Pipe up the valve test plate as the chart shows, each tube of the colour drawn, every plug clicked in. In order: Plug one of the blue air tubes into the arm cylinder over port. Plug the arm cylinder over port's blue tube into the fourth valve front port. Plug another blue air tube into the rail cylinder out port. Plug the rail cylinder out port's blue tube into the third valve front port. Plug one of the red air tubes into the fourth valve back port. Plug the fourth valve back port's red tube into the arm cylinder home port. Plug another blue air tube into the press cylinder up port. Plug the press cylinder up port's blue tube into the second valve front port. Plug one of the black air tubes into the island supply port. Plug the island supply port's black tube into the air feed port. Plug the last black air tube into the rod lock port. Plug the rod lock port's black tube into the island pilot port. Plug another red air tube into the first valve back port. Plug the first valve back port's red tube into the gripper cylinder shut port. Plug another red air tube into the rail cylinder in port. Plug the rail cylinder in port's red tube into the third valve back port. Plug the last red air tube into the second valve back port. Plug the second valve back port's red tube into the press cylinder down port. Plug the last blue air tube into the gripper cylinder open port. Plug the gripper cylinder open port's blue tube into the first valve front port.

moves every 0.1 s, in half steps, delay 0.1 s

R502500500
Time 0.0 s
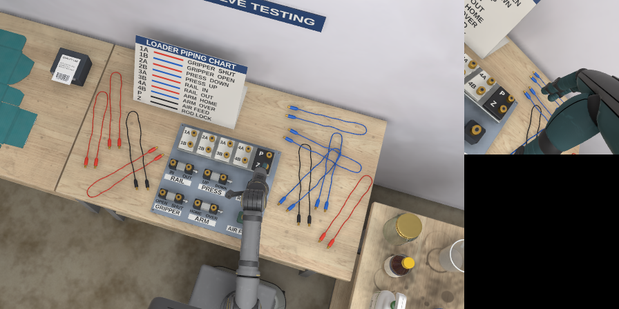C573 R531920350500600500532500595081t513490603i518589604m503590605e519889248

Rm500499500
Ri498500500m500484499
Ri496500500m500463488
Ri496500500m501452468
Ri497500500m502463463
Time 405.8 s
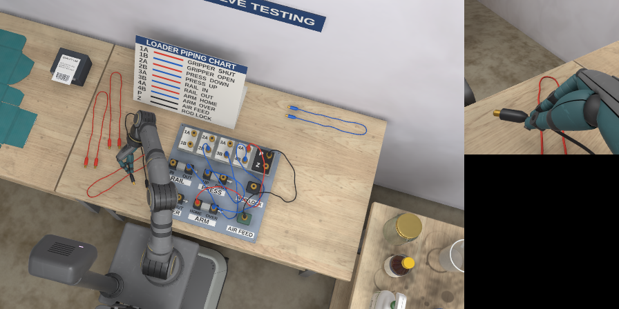C573 R419967373517583447402508480000t514536606i514549607m505537557e456908335

R502354519546550490500t499513496i502484495m500500498
R501362529542562498500t499514495i502483494m500500498
R504372542538570505500t500515495i503482494m500500498
R505380555534572514500t500515495m500500498
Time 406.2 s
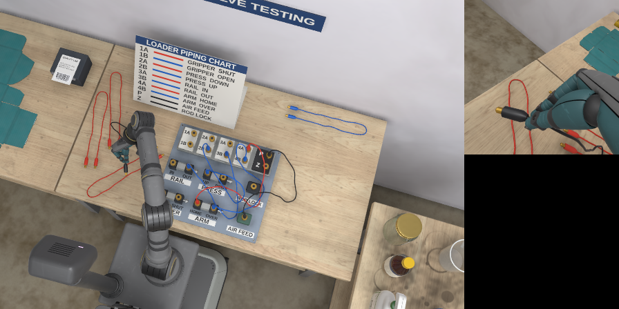C573 R418944377510593465401514510000t514536606i513548607m505537555e454896318

R507384565528574521500m500501498
R507388576524572528500
R509390584520570536500
R509390591519568542500
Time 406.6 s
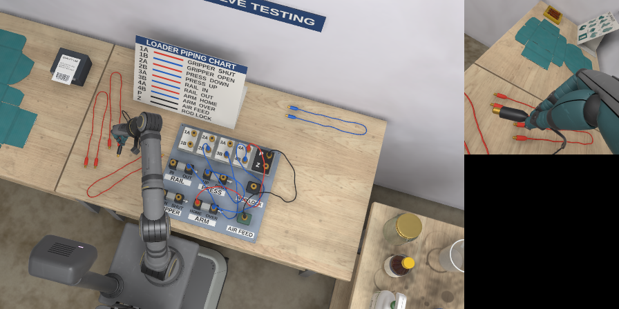C573 R418925387488597481413499549000t515536606i514548607m505538553e453892309

R515390594516566547500
R517388592512562552500
R520388589509560556500
R523388584506556559500
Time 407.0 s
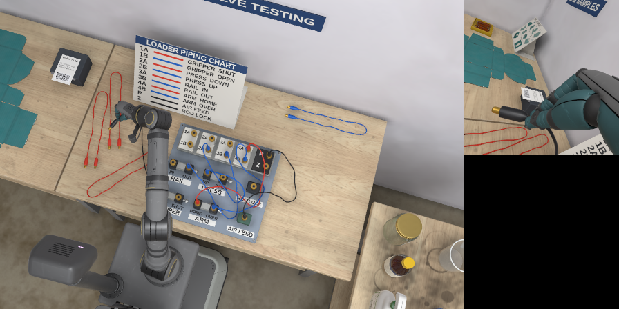C573 R419910401463593496436477573000t515536606i514548607m505538553e455892310

R524386573504554563500
R524386563503550566500
R524386553500548570500
R520386544499542572500
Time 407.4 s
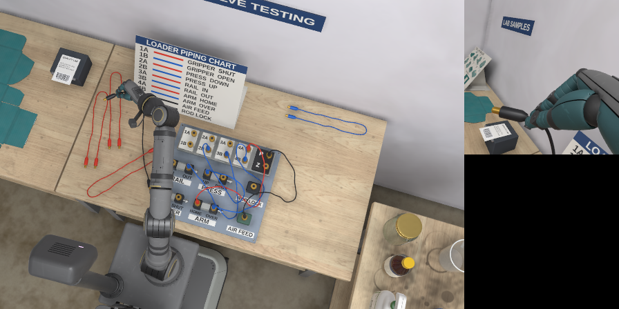C573 R421891414436576514471460587000t515536606i514548607m505538553e456893312

R516386535496536575500
R510386527496532577500
R503388521495524579500
R496390518495518581500
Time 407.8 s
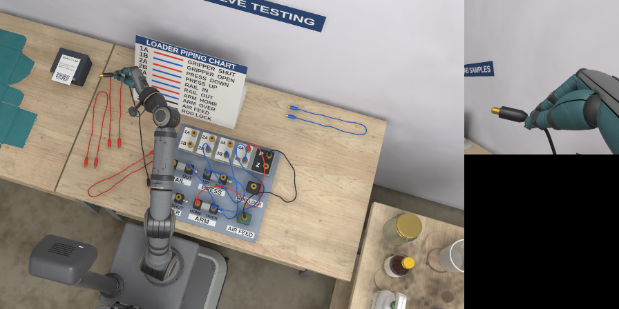C573 R423869421414541531512458590000t515536606i514548607m505538553e457893312

R489392512495512583500
R485394511493506583500
R481394504493502583500
R481396502493496583500
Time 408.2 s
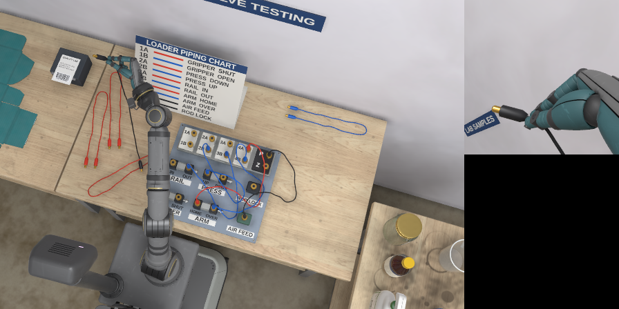C573 R421851424407501536534473590000t515536606i513548607m505538553e455893313

R480398497495492583500
R481400491495488583500
R485402484495486583500
R488404474493484581500
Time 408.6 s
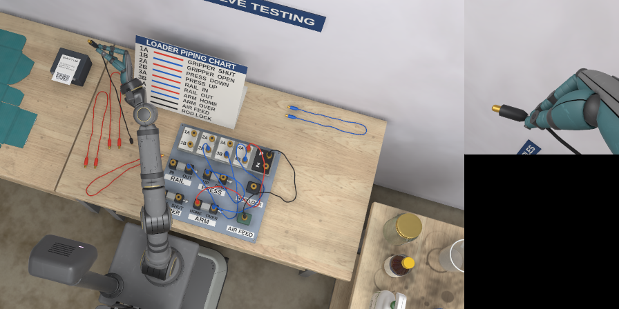C573 R418833423414460533538493592000t515536606i513548607m505538553e454894316

R494408455497484565500
R502412441503488546500
R505420444510492527500
R507428463517496514500
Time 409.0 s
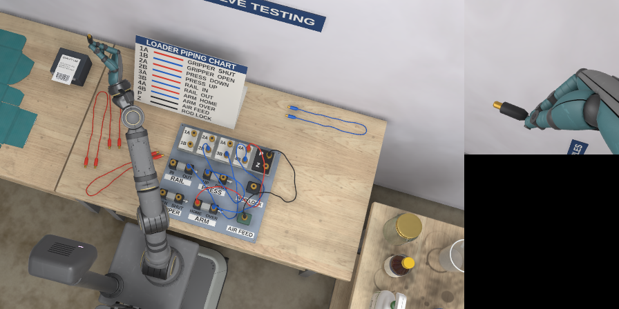C573 R417818416431433527530507595000t515536606i513548607m505538553e452895316

R504452484517498506500t499513496i502485495
Rt499510497i502488496
Rt499511497i502487496m500500501
R504496499t499511496i503485495
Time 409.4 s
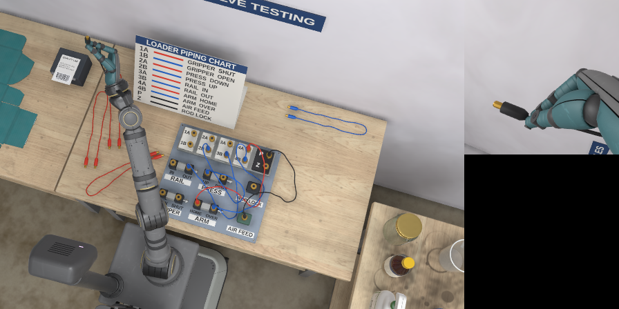C573 R418810412433429520529500596000t515537605i513549607m505538553e450896319

Rt499512496i503484495
Rt499513495i503483494
Rt499514495i502483494m500500499
hold
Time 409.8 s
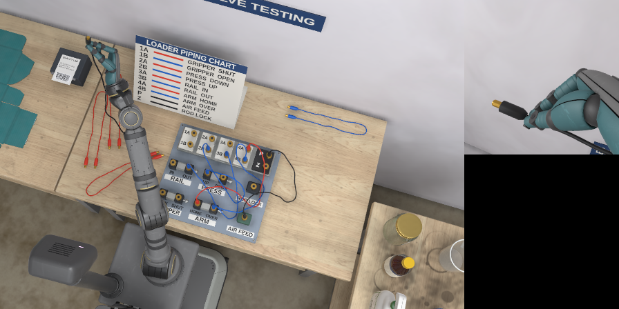C573 R418810412433428520529500596000t516536606i515548607m505538554e450896320

hold
hold
hold
hold
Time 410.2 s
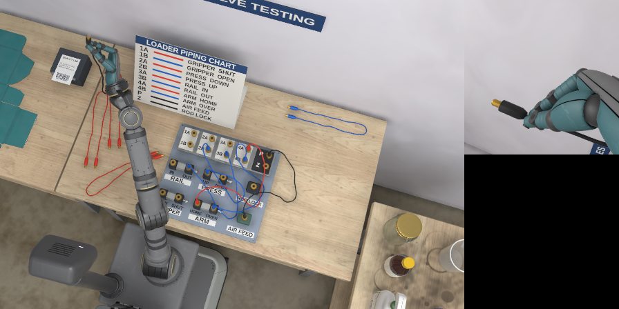C573 R418810412433428520529500596000t516536606i515548607m505538553e450896320

hold
hold
hold
hold
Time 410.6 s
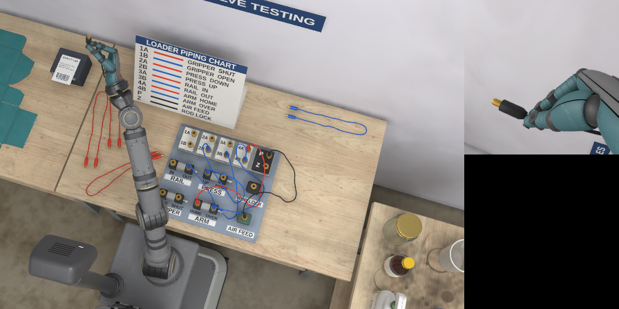C573 R418810412433428520529500596000t516536606i515548607m505538553e450896320

hold
hold
hold
hold
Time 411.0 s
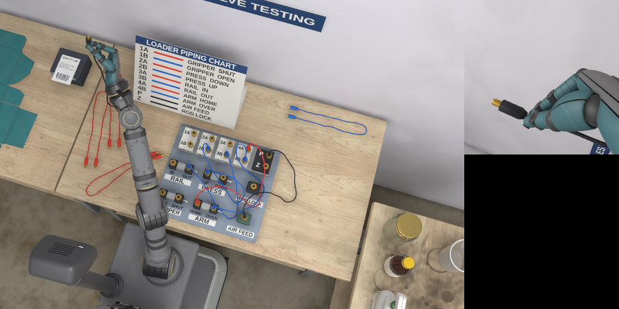C573 R418810412433428520529500596000t516536606i515548607m505538553e450896320

hold
hold
hold
hold
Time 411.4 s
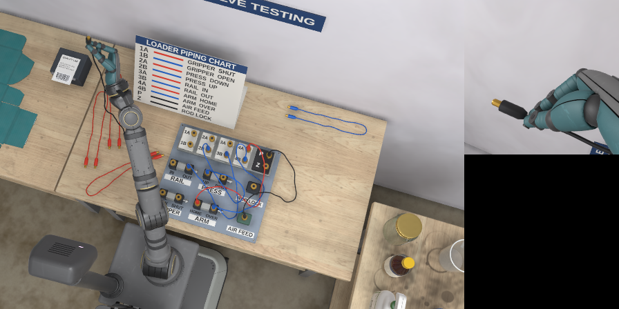C573 R418810412433428520529500596000t516536606i515548607m505538553e450896320

hold
hold
hold
hold
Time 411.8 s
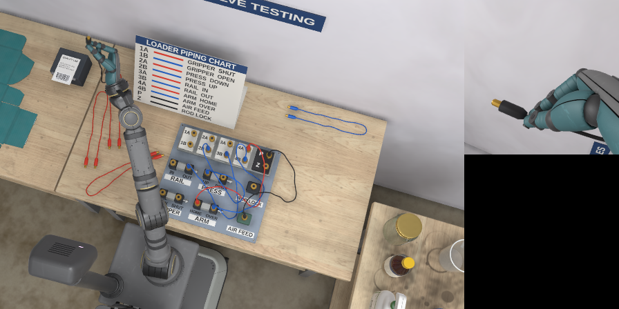C573 R418810412433428520529500596000t516536606i515548607m505538553e450896320

hold
hold
hold
hold
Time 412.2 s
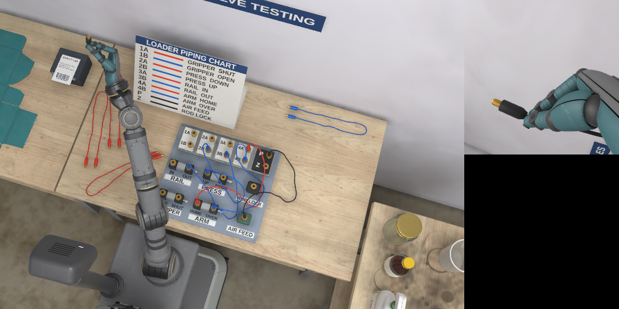C573 R418810412433428520529500596000t516536606i515548607m505538553e450896320

hold
hold
hold
hold
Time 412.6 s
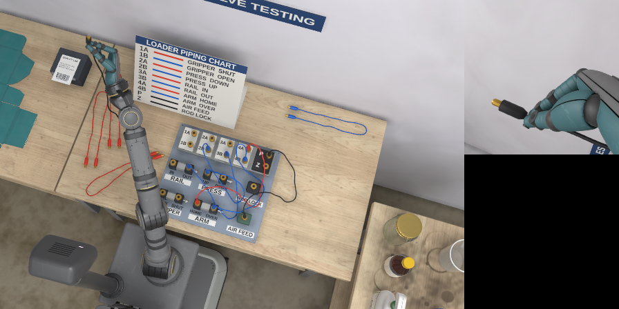C573 R418810412433428520529500596000t516536606i515548607m505538553e450896320

hold
hold
hold
hold
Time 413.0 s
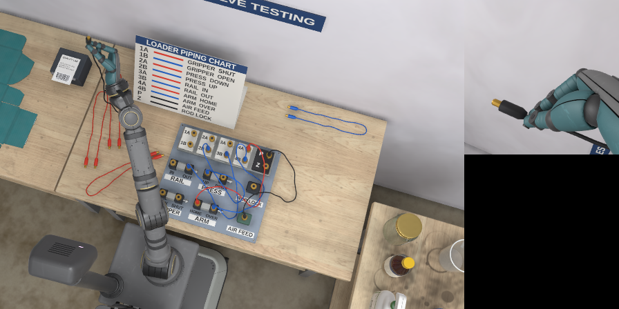C573 R418810412433428520529500596000t516536606i515548607m505538553e450896320

hold
hold
hold
hold
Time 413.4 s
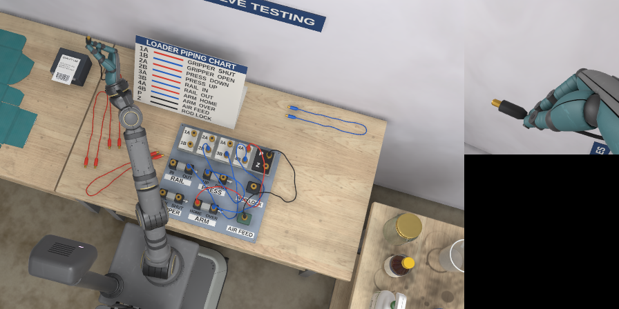C573 R418810412433428520529500596000t516536606i515548607m505538553e450896320

hold
hold
hold
hold
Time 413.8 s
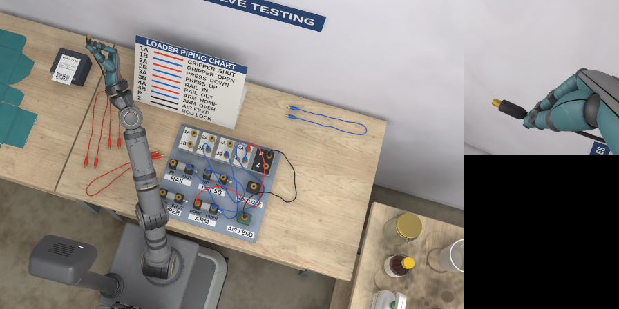C573 R418810412433428520529500596000t516536606i515548607m505538553e450896320

hold
hold
hold
hold
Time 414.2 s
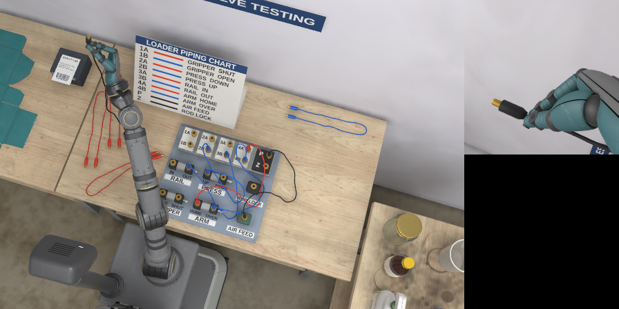C573 R418810412433428520529500596000t516536606i515548607m505538553e450896320

hold
hold
hold
hold
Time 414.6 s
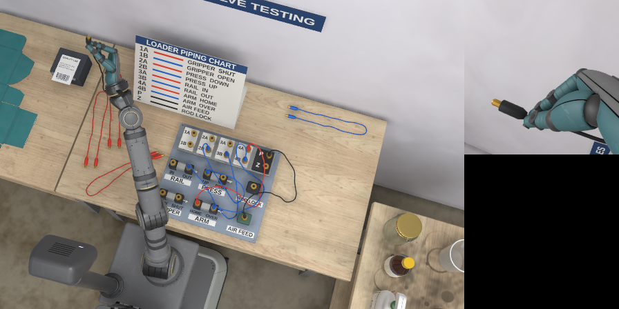C573 R418810412433428520529500596000t516536606i515548607m505538553e450896320

hold
hold
hold
hold
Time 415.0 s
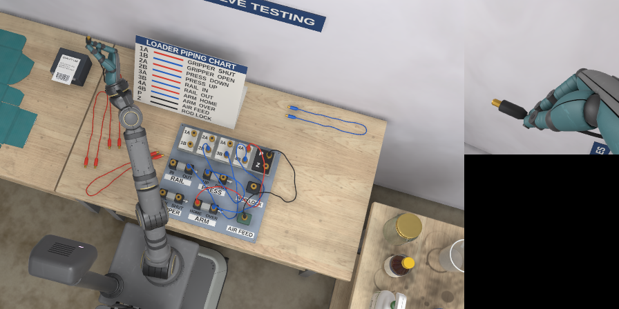C573 R418810412433428520529500596000t516536606i515548607m505538553e450896320

hold
hold
hold
hold
